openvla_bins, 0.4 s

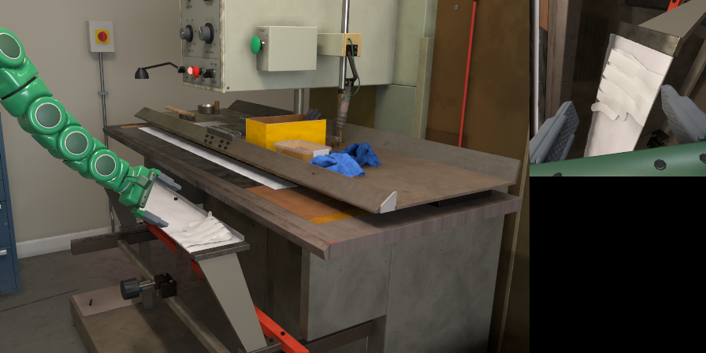R -246 73 1348, 66 47 58, -24 87 -43, 94. Camera 1295, 1 -97 -25

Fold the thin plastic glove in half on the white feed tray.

135 128 122 128 131 126 255
